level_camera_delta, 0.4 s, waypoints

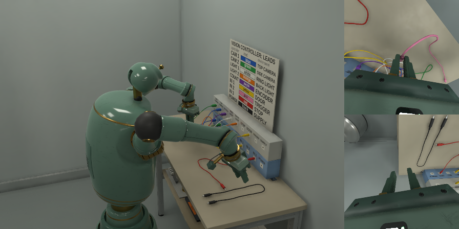R 242 749 1099, 37 91 21, -51 0 86, 31. L 78 829 1732, 6 100 6, -67 0 75, 11. Base. Camera 1766, -1 40 91, 100 3 0

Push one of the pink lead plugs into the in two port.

R500500500500500500500 L580505354509520486489 B500500500
